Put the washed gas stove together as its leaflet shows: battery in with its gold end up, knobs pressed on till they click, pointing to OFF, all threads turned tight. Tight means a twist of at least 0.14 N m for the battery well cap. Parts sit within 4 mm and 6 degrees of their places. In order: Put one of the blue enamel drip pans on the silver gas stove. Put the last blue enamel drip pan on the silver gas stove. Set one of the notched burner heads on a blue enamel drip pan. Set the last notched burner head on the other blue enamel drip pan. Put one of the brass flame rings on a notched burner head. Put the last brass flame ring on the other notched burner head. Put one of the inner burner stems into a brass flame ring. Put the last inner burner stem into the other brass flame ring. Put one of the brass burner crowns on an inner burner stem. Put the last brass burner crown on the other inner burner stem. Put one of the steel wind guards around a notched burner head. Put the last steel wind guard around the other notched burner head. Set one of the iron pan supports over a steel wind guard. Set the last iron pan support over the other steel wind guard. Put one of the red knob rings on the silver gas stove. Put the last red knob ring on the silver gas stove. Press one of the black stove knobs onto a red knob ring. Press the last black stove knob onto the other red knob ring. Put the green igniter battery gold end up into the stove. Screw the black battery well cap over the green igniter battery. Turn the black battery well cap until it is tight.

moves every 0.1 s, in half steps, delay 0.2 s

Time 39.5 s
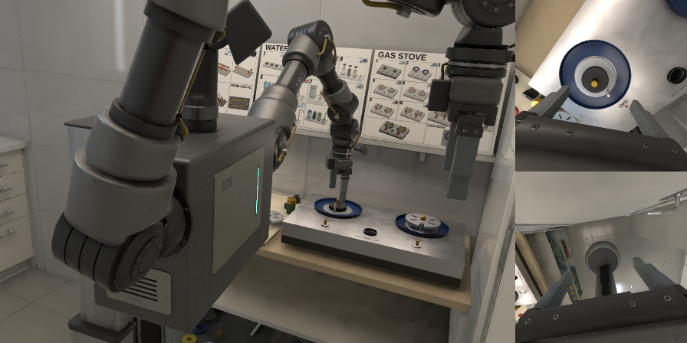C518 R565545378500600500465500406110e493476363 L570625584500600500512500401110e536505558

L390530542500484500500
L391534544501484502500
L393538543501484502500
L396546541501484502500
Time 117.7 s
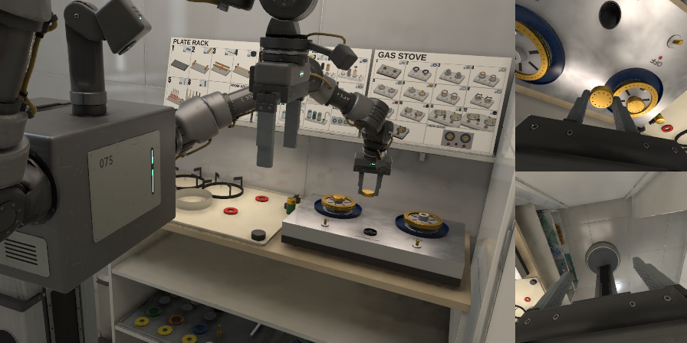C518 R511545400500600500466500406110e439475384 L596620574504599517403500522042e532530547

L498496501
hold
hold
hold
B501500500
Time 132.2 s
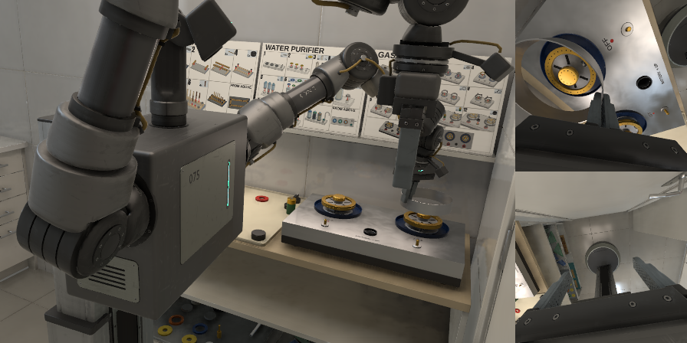C518 R552545385500600500466500406110e479475369 L619617554495599516404500471003e564519537

L498534501
L498558501
L502570499
L501564497
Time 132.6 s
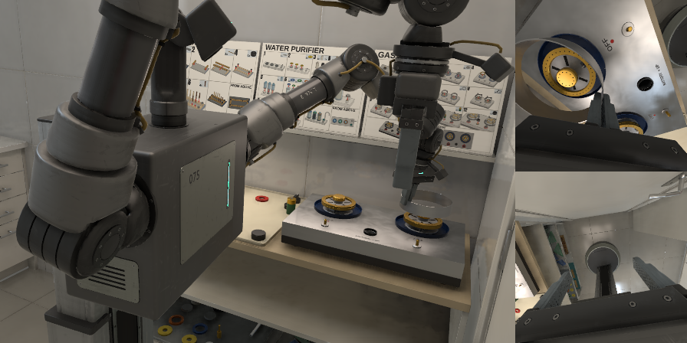C518 R552545385500600500466500406110e480475369 L619620554494598516404499471003e565521537

L502544499499500498500
L500526500
L497518499
L499510498
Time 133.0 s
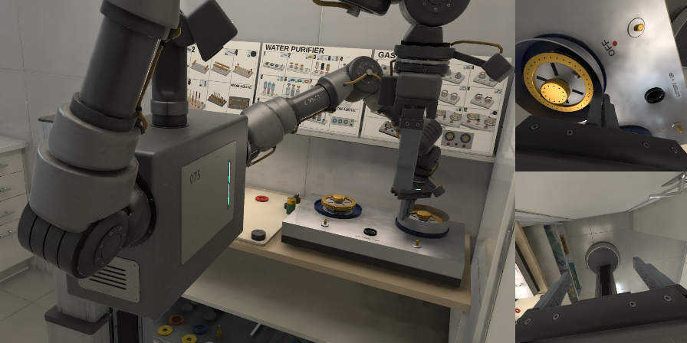C518 R552545385500600500466500406110e479475369 L620632554494599516404499471003e569528538

hold
hold
hold
hold
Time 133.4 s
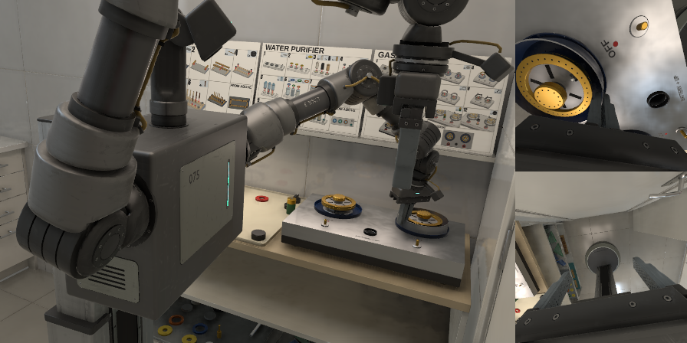C518 R552545385500600500466500406110e480475369 L619635554495599516404500471003e569530538

L500500500500500500510
L500500500500500500506
hold
hold
hold
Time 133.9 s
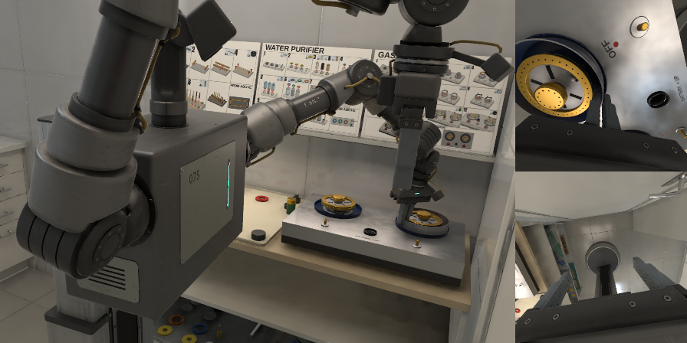C518 R552545385500600500466500406110e480475369 L619635554494599516404499471013e569530538

hold
L497492499
L497476499
L493460500500498500500
L484446500500494500500
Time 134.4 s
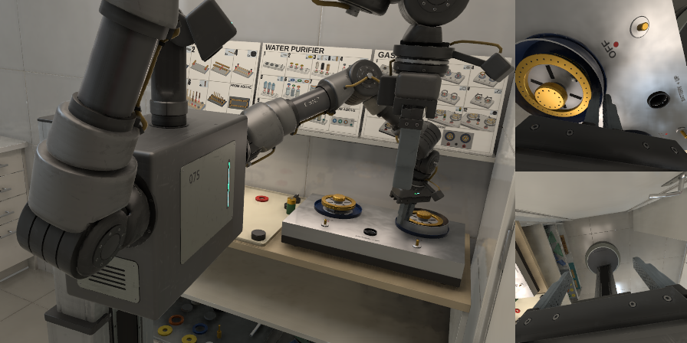C518 R552545385500600500466500406110e480475369 L619635554495599516404500471008e569530538

L458452504500486500505e465464530
L428472508497476499500
L402494512497466499500
L389506517497460499500
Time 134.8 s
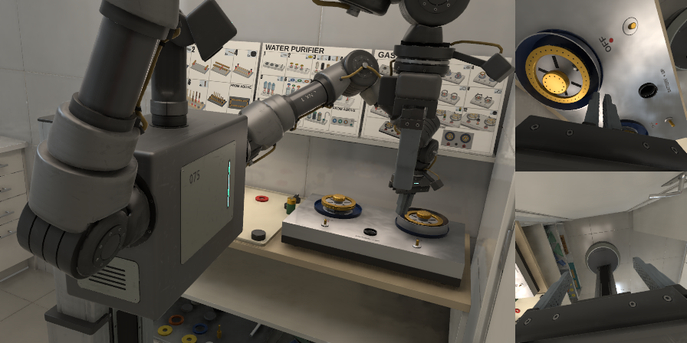C518 R552545385500600500466500406110e480475369 L616626554494599516406500467008e565523540

L385508517497458499500
L386510519497460499500
L387508521497460499500
L389508524497458499500
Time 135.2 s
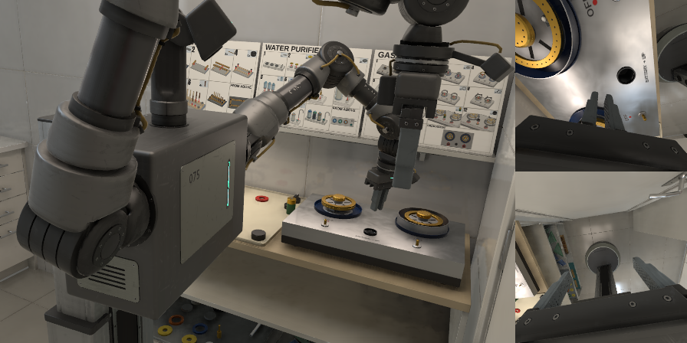C518 R552545385500600500466500406110e480475369 L596626557492599512417500445013e550520556

L389510529497458499500
L388512531497458499500
L389512533499458498500
L391512537499458498500
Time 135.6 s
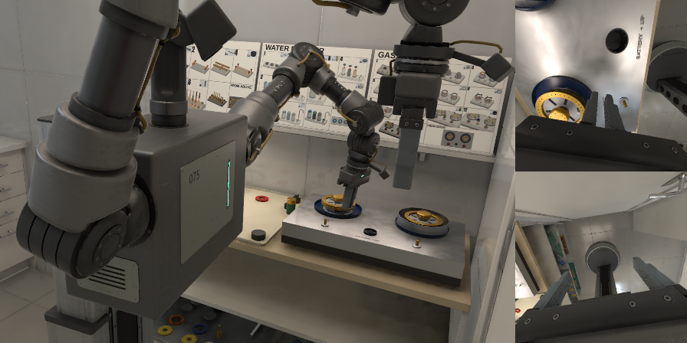C518 R552545385500600500466500406110e480475369 L574628561491599508435500424013e533522571

L395514539499458498500
L396516541499458498500
L398518544499458498500
L399518549498458497500
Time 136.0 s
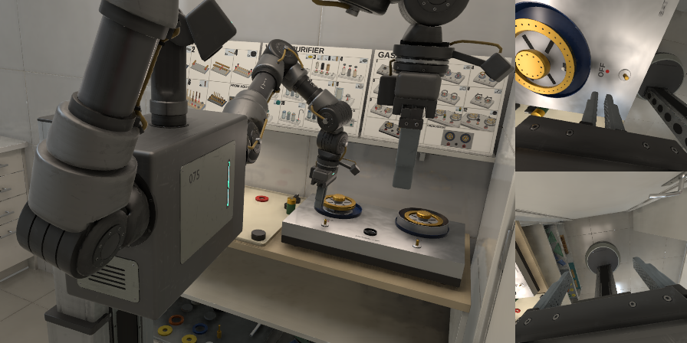C518 R552545385500600500466500406110e480475369 L554630567491600504458500409013e514520578

L398518551498458497500
L402518554501460497500
L403518556501460497500
L405520559501460497500
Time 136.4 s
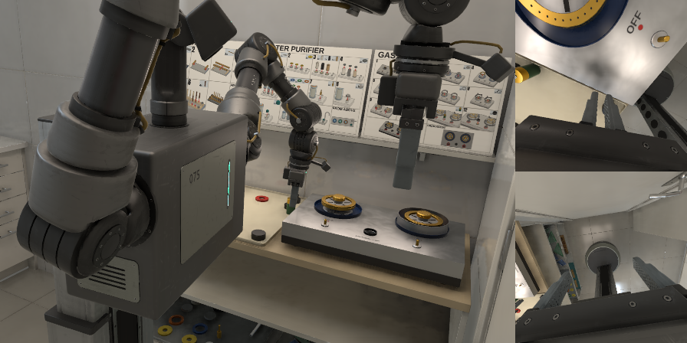C518 R552545385500600500466500406110e480475369 L534634576493600500485499401013e499517578

L407520562501458497500
L406520565501458497500
L409520566501458497500
L409520570502458496500
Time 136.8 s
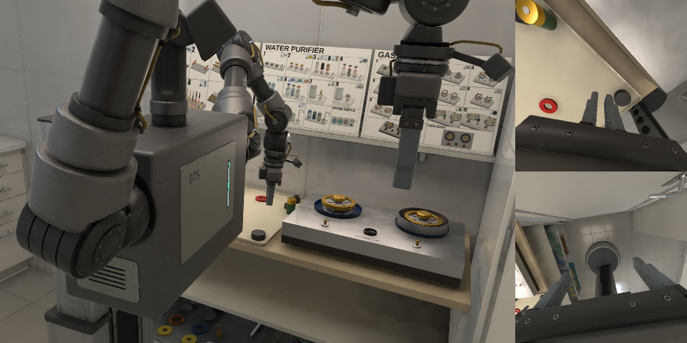C518 R552545385500600500466500406110e480475369 L515638587495600499513500401013e485516578

L411520574502460496500
L412520575502460496500
L415520576503460498500
L419520579503460498500
